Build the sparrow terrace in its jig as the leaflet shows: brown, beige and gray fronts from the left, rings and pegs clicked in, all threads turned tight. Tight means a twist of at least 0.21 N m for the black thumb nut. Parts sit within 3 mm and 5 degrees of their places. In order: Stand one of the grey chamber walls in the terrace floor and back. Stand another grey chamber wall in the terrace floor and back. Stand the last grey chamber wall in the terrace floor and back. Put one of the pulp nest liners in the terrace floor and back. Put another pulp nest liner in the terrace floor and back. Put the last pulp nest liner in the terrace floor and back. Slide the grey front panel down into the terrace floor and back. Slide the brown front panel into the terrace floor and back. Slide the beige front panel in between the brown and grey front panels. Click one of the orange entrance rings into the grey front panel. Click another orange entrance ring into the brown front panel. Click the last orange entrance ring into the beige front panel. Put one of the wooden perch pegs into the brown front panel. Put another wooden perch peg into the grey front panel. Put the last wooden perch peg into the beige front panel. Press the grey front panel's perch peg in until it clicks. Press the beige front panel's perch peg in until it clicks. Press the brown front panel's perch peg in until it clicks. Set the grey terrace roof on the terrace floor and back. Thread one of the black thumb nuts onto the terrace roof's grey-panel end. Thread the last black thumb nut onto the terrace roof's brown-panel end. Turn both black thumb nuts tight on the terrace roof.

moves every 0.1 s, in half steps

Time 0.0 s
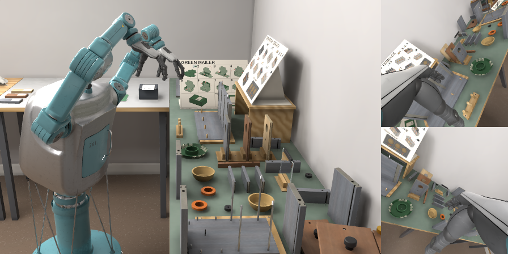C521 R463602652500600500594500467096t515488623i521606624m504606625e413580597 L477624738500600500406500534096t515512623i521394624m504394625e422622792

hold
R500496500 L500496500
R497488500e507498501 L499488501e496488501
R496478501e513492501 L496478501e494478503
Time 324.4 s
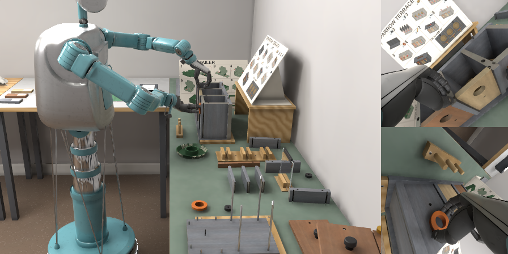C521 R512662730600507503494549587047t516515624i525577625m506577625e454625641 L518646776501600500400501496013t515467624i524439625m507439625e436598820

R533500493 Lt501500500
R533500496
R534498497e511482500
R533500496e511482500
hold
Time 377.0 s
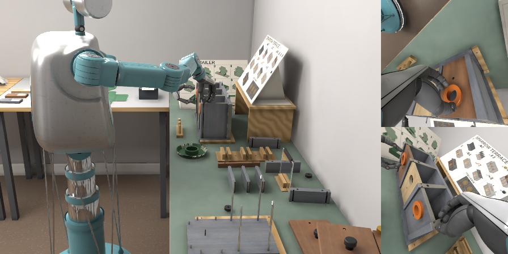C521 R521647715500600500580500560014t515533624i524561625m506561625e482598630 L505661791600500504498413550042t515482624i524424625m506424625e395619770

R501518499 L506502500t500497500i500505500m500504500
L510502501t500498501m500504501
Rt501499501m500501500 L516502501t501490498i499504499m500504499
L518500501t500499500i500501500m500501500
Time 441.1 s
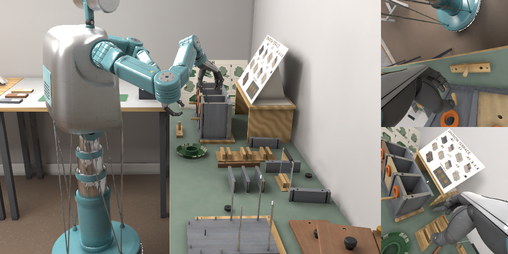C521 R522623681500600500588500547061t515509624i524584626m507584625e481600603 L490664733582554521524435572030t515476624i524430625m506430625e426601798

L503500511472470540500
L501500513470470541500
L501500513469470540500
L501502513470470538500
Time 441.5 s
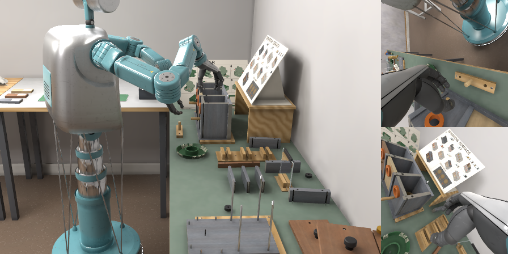C521 R522623681500600500588500547061t515509624i524584626m507584625e481600603 L490665735558579522522459589030t515476624i524430625m506430625e426601798

L503504514472470540500
L503504514470470541500e500512494
L503504514472470540500
L503504514470472538500
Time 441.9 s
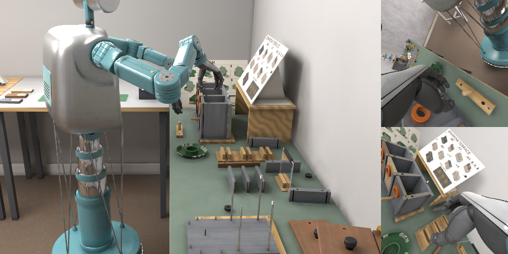C521 R522623681500600500588500547061t515509624i524584626m507584625e481600603 L489666738528595513510484598030t515476624i524430625m506430625e425604797

L501504513474474534500
L503504511480480525500
L501502507489488517500
L500502503494494508500
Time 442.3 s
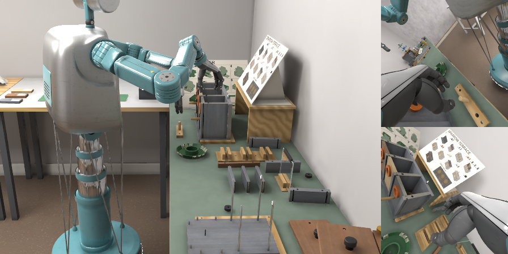C521 R522623681500600500588500547061t515509624i524584626m507584625e481600603 L489667740508600500497500600030t515476624i524430625m506430625e425608795

L500500500499498501500
hold
hold
L501526501
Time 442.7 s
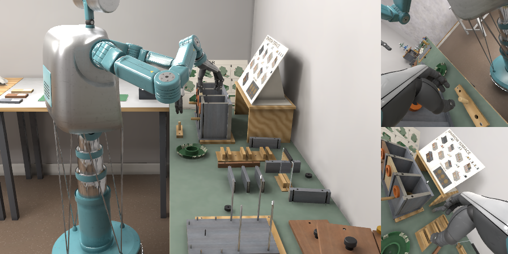C521 R522623681500600500588500547061t515509624i524584626m507584625e481600603 L489667740507600500496501600030t515476624i524430625m506430625e425608795

L503552500
L503570497501500499500
L503570497
L500560500e503522480
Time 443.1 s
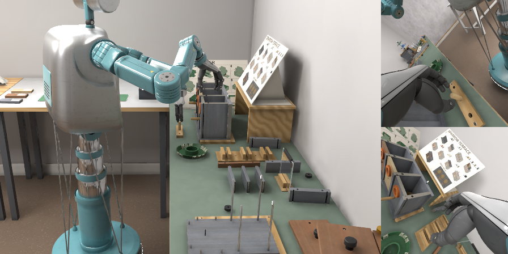C521 R522623681500600500588500547061t515509624i524584626m507584625e481600603 L489680740507600500496500600030t515476624i524430625m506430625e425614791

L500544500e503514483
L501524501e501508490
Le501504496
hold
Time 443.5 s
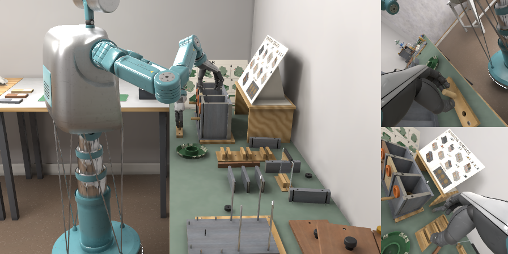C521 R522623681500600500588500547061t515509624i524584626m507584625e481600603 L489686740507600500496500600030t515476624i524430625m506430625e426616788

hold
hold
Lt500496500i500505500m500505500
hold
Lt500496500i499505500m500505500
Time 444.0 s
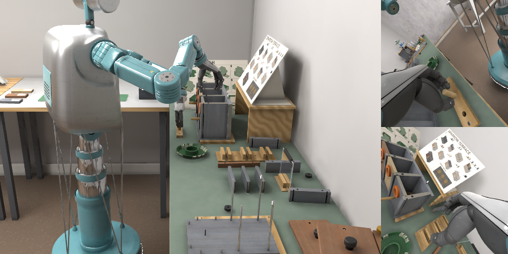C521 R522623681500600500588500547061t515509624i524584626m507584625e481600603 L489686740508600500496500600023t515473624i524435625m506435625e426616789

Lt500496500i499505500m500505500
Li500505500m500505500
Lt500497500i500505500m500505500
Lt500497500i500505500m500505500
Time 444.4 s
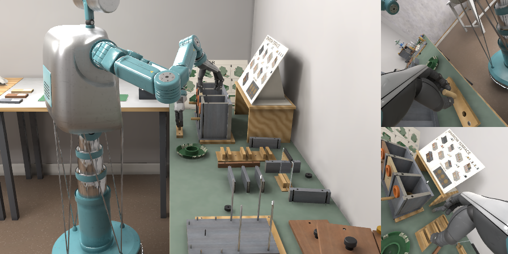C521 R522623681500600500588500547061t515509624i524584626m507584625e481600603 L489686740508600500496500600014t515469624i524440625m506440625e426616789

Lt500496500i500505500m500505500
Lt500496500i500505500m500505500
Lt500498500i500502500m500505500
Lt500501500i500500499m500505500
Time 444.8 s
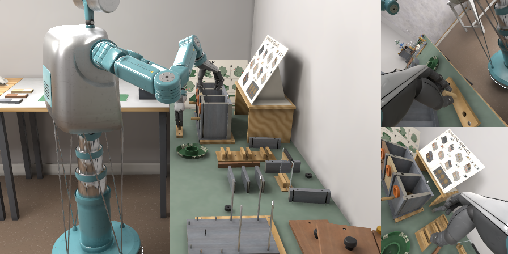C521 R522623681500600500588500547061t515509624i524584626m507584625e481600603 L489686740508600500496500600008t515467625i524443626m506446626e426616789

Lt500496499i499503499m500501499
Lt501491497i499505498m500502498
Lt501489497i499506499
L500490500m500503498
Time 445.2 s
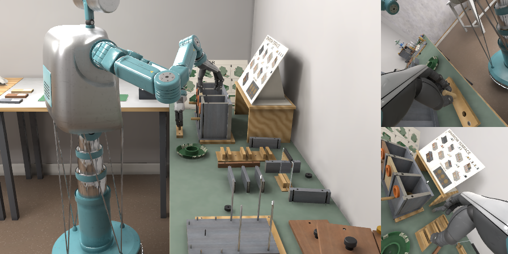C521 R522623681500600500588500547061t515509624i524584626m507584625e481600603 L489686740508600500496500600006t515466624i524444626m506446625e426616789

L500472500i499506498
L500448500
L500426500
L500420503507506496500
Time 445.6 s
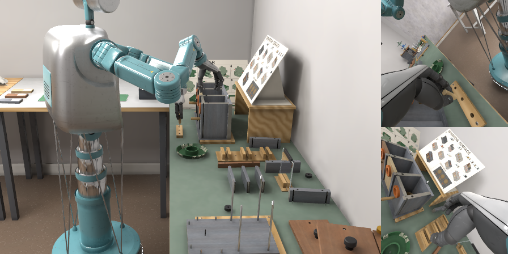C521 R522623681500600500588500547061t515509624i524584626m507584625e481600603 L489674740508600501496499600005t515465624i525444626m506446625e425612793

L499430507516514487500
L499450510524524479500
L497474514530530473500e504458516
L499490516534534469500
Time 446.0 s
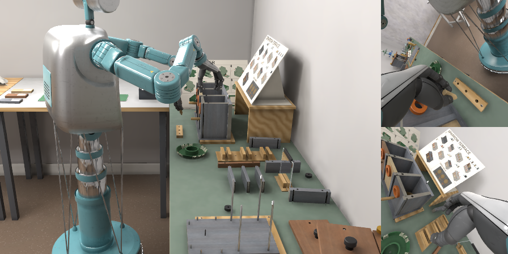C521 R522623681500600500588500547061t515509624i524584626m507584625e481600603 L490665743526595516512480597005t515466624i525444626m506446625e426603797

L499496518537536469500
L499496518535534470500
L499496518534534469500
L499496518534534469500
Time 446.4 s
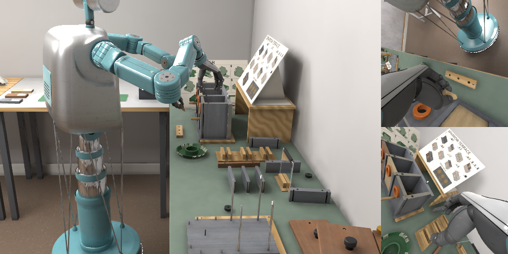C521 R522623681500600500588500547061t515509624i524584626m507584625e481600603 L491664747549582528526455585005t515466624i525444626m506446625e426597800

L499498518534534469500
L499500518535534468500
L499502521537534469500
L499502521535534470500
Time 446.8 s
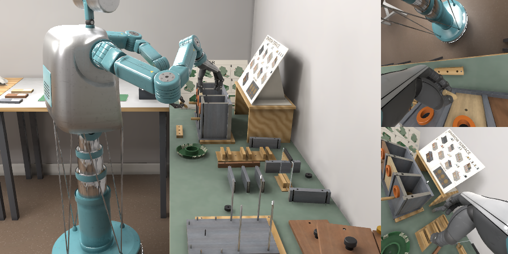C521 R522623681500600500588500547061t515509624i524584626m507584625e481600603 L491663751574560531531429563005t515466624i525444626m506446625e424594802

L500504523534534469500e491492511
L500506523535534468500
L500506523535536468500
L501506524534536469500
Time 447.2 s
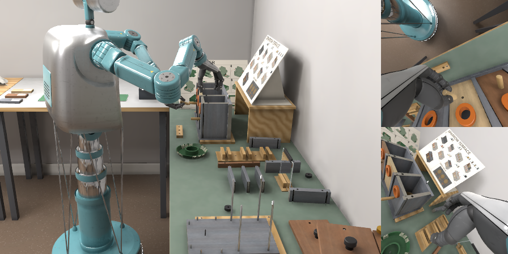C521 R522623681500600500588500547061t515509624i524584626m507584625e481600603 L492663756593530520523408531005t515466624i525444626m506446625e422593805

L503506525534534469500
L504514524535532468500
L504526524534532469500i498506498m500502500
L507544518527526476500
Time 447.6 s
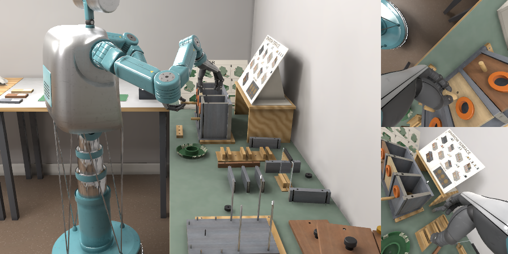C521 R522623681500600500588500547061t515509624i524584626m507584625e481600603 L493666760600506501506400504005t515465624i524444626m506446625e418598808

L511564511514514489500
L521560504
L534532500
L533508499499500499500t501490497i498508497m500503498
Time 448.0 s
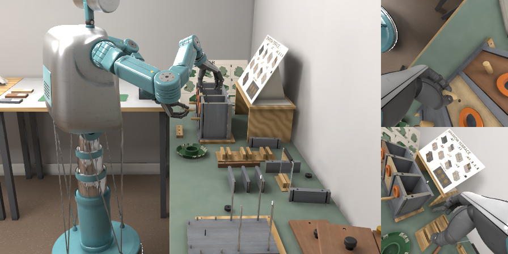C521 R522623681500600500588500547061t515509624i524584626m507584625e481600603 L499675761600503498503400500005t515465624i524444626m506446626e418606805

Lt501492498i498507497
L504500501500500500500
Lm500502499
Li499506498
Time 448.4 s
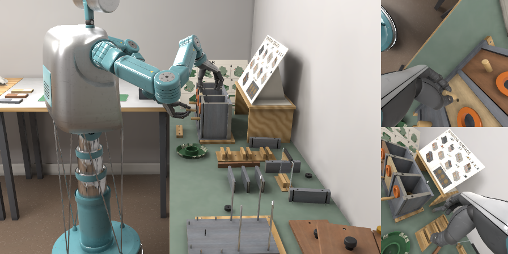C521 R522623681500600500588500547061t515509624i524584626m507584625e481600603 L500675761600503497503400500005t515466624i524444625m506446625e419606804

hold
L508498497500494497500
L516498493501490496500
L516500493500492497500
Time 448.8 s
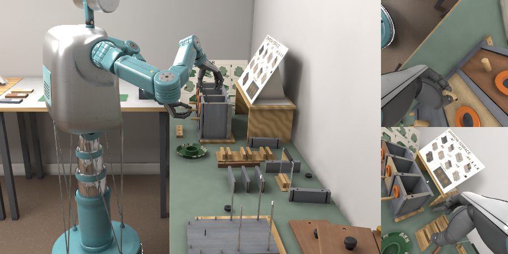C521 R522623681500600500588500547061t515509624i524584626m507584625e481600603 L502675760600501502501400499005t515466624i524444625m507446625e420608802

L511502494
L507504499
L506504497
L507502499
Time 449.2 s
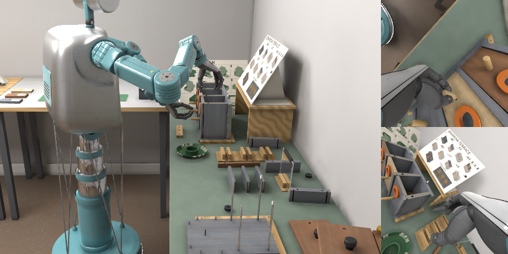C521 R522623681500600500588500547061t515509624i524584626m507584625e481600603 L503675760600501502501400500005t515466624i524444625m507446625e421608801

L506500500
L507498501
Lt501491497i498507497
L507498501t501489497i498508497m500503499
Lt502488496
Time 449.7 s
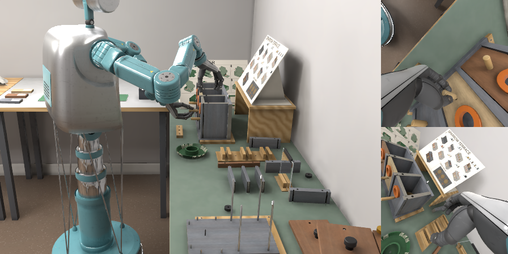C521 R522623681500600500588500547061t515509624i524584626m507584625e481600603 L504676759600501502501400500005t515465624i524445625m507446625e421608800

Li498508497
hold
Lm499504498
L508498503
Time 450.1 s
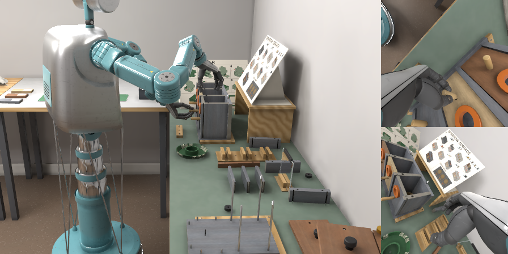C521 R522623681500600500588500547061t515509624i524584626m507584625e481600603 L504676759600501502501400500005t515465624i524444625m507446625e421608800

L510496504
L510496504
L511496503
hold
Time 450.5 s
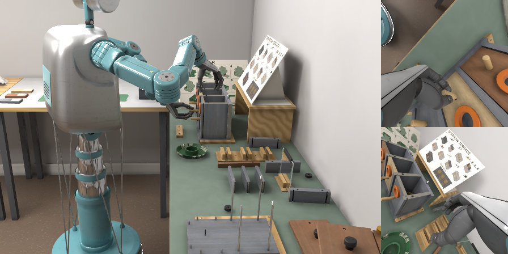C521 R522623681500600500588500547061t515509624i524584626m507584625e481600603 L504675760600501502501400500004t515465624i524444625m506447624e421608800

L511496503
hold
hold
L511496503t502489497i499509497m500502499
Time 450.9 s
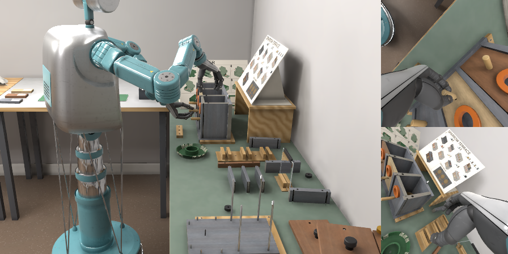C521 R522623681500600500588500547061t515509624i524584626m507584625e481600603 L504675760600501502501400500004t515465624i524444625m506447624e421608800

hold
L511494503
L508494503
L504496504
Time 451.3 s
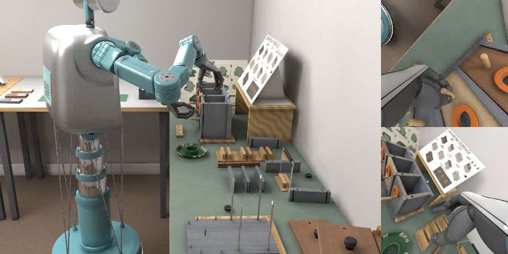C521 R522623681500600500588500547061t515509624i524584626m507584625e481600603 L505675760600501502501400500003t514464623i525444626m506448624e422608800

hold
L503502503
L503502500i496510496m500501500
hold
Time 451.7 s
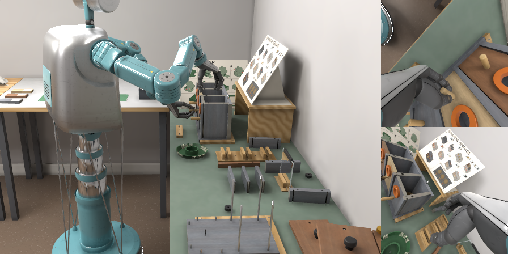C521 R522623681500600500588500547061t515509624i524584626m507584625e481600603 L505675761600501502501400500003t514464623i525444626m506448624e421608800

hold
L503498500
hold
hold
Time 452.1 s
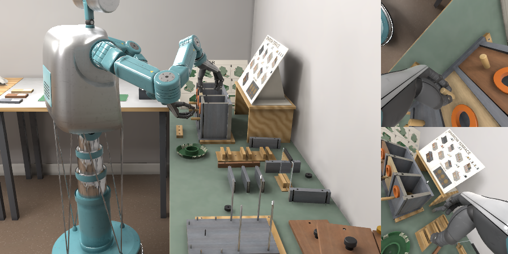C521 R522623681500600500588500547061t515509624i524584626m507584625e481600603 L505675761600501502501400500003t514464624i524444626m506448624e421608800

hold
Lt502495499i499505498m501500500
L500498500t500499500i500501500m500501500
Lt500501500i500499500m500499500
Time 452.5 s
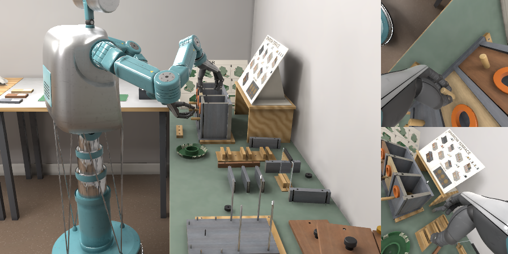C521 R522623681500600500588500547061t515509624i524584626m507584625e481600603 L505675760600501502501400500005t514465624i524443626m506448624e421608800

L500500500t500501500i500499500m500498500
Lt500502500i499498500m500497500
Lt500503499i499498499m500496500
Lt501509500i500490499m500486501
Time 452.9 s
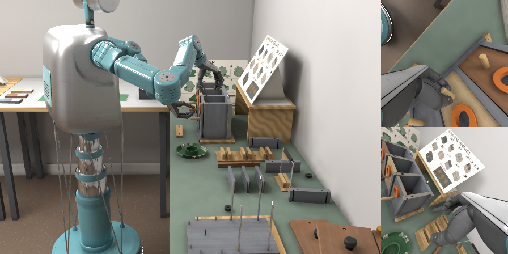C521 R522623681500600500588500547061t515509624i524584626m507584625e481600603 L505675760600501502501400500009t514467624i524441626m506445624e421608800

Lt501510500i500489499m500485500
Lt501507501i500492500m500489501
hold
hold
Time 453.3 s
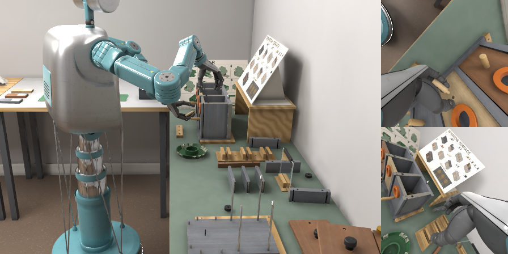C521 R522623681500600500588500547061t515509624i524584626m507584625e481600603 L505675760600501502501400500030t515476624i524431625m506431625e421608800

hold
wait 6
Lt500496501
hold
Lt500495501
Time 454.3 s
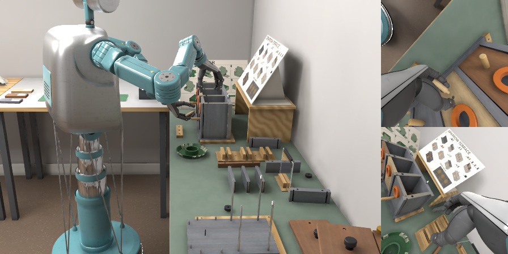C521 R522623681500600500588500547061t515509624i524584626m507584625e481600603 L505675760600501502501400500027t515473625i524431625m506431625e421608800

Lt501493500
Lt501492499
Lt501491499
Lt501492499
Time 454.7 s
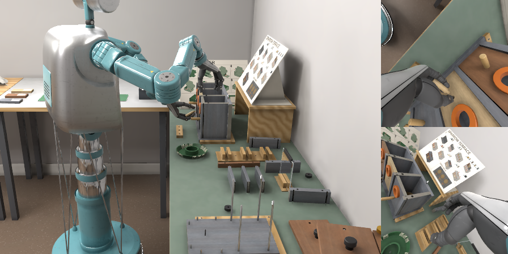C521 R522623681500600500588500547061t515509624i524584626m507584625e481600603 L505675760600501502501400500018t516464625i524431625m506431625e421608800

hold
hold
hold
Lt501497499
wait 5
Lt500499500
hold
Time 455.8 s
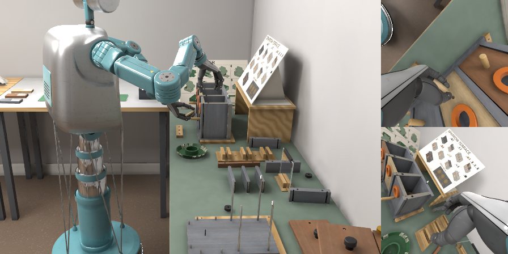C521 R522623681500600500588500547061t515509624i524584626m507584625e481600603 L505675760600501502501400500012t517457624i524431625m506431625e421608800

hold
L489494500500496514500
L477486500500492528500
L475482500499492535500
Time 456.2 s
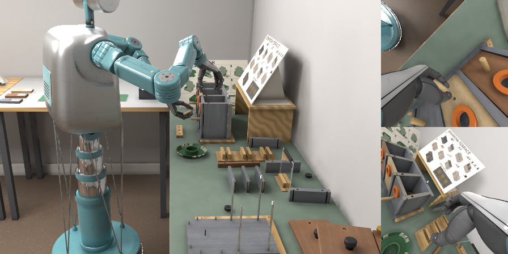C521 R522623681500600500588500547061t515509624i524584626m507584625e481600603 L503674761599510505510401500011t517457624i524431625m506431625e423603801

L476484501497492537500
L476484504497492537500e520434492
L477484503497490537500
L480484503496488535500e511460492
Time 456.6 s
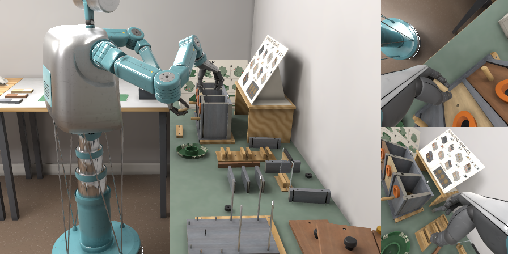C521 R522623681500600500588500547061t515509624i524584626m507584625e481600603 L497671761592539511538408504011t517457624i524431625m506431625e427590799

L482486504494486534500e503480500
L484486507493484533500e503488497
L490486510494482531500e504496493
L494486508494478528500e504508493
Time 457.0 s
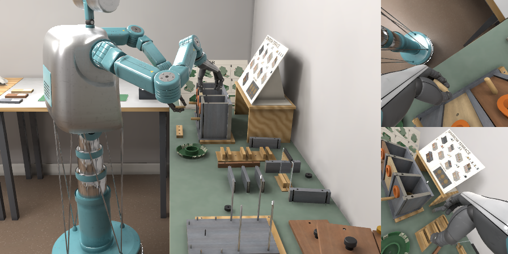C521 R522623681500600500588500547061t515509624i524584626m507584625e481600603 L494669763578559519557419514011t517457624i524431625m506431625e428587799

L497488508493472524500
L499488510491470520500
L499488513491468517500
L497490511493466516500
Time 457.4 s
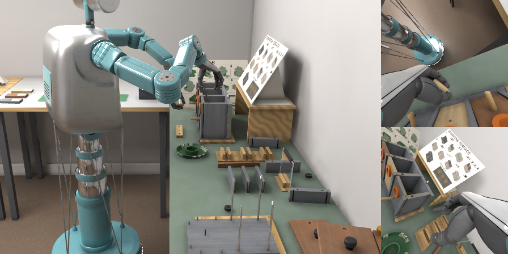C521 R522623681500600500588500547061t515509624i524584626m507584625e482600603 L493667766563571531563429532011t517457624i524431625m506431625e429588797

L497490511493466513500
L499492513494466511500
L499492516494466508500
L499492513494466508500
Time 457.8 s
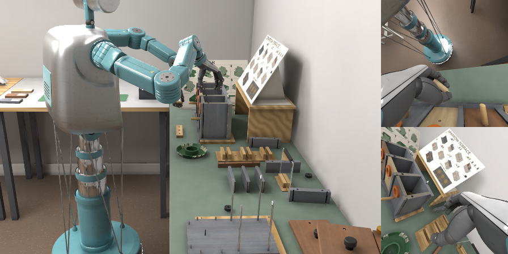C521 R522623681500600500588500547061t515509624i524584626m507584625e482600603 L492665769548577542558436550011t517457624i524431625m506431625e430589795

L499492513493464507500
L497494514493464507500
L499494516492466506500
L499494516492466506500
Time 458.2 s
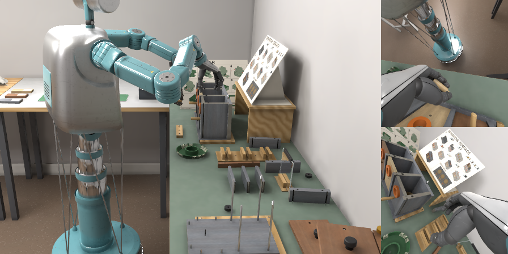C521 R522623681500600500588500547061t515509624i524584626m507584625e482600603 L491664772534581547548442566011t517457624i524431625m506431625e430590795

L497496514493464504500e497496503
L496496516493464504500
L497496517492464503500
L497498517492464503500
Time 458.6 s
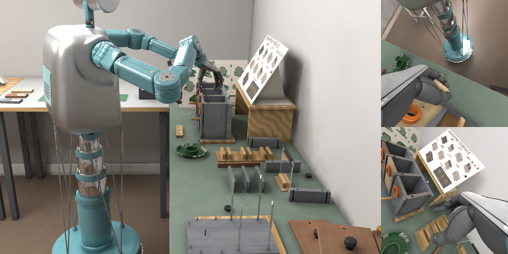C521 R522623681500600500588500547061t515509624i524584626m507584625e481600603 L489663776517585549528448581011t517457624i524431625m506431625e429590796

L499498518492466503500
L497498520490466501500
L497500520489466500500
L496502521489464500500
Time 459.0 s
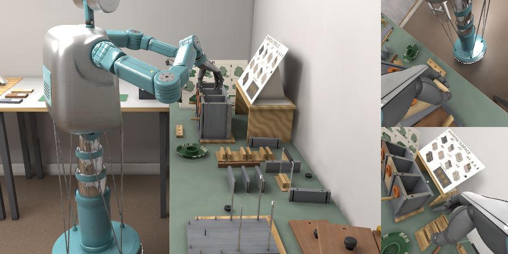C521 R522623681500600500588500547061t515509624i524584626m507584625e481600603 L488663780504589545507454589011t517457624i524431625m506431625e427591799

L496504524490464501500
L497506525490466501500e486502517
L497508528490466499500
L497508528492464497500
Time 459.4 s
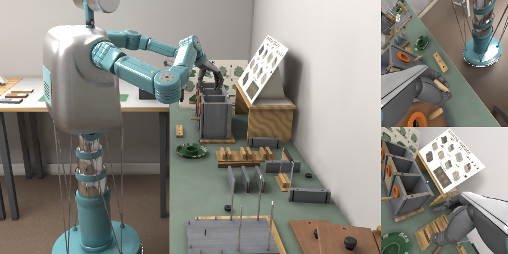C521 R522623681500600500588500547061t515509624i524584626m507584625e482600603 L487665785493592539483461590011t517457624i524431625m506431625e424592803

L496510530492464497500
L496512530492466497500
L496512530492466497500
L497514531492464497500
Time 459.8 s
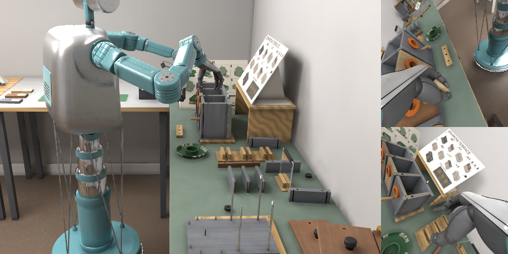C521 R522623681500600500588500547061t515509624i524584626m507584625e482600603 L486667790487594531462466586011t517457624i524431625m506431625e419594808

L496516530492464494500
L496516530492464494500
L497516531494466494500e476502518
L497518531494466494500e477502517
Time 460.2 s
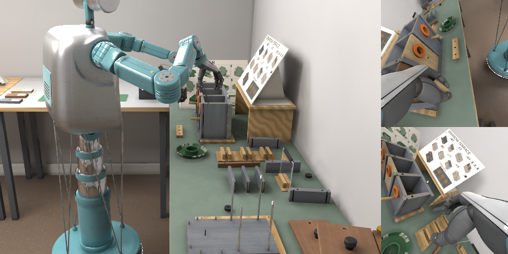C521 R522623681500600500588500547061t515509624i524584626m507584625e481600603 L485671797483596521438473573011t517457624i524431625m506431625e414596812

L497518528494464494500
L497520528494464494500
L499520527494464492500
L499520524494466492500
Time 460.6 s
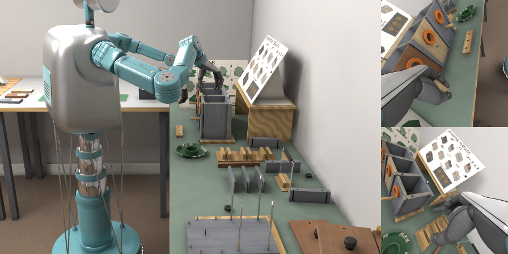C521 R522623681500600500588500547061t515509624i524584626m507584625e481600603 L485675803483598512419480555011t517457624i524431625m506431625e409598815

L499522524494466492500
L500524523496464493500
L503526523497464492500
L508532520497466492500e492506503
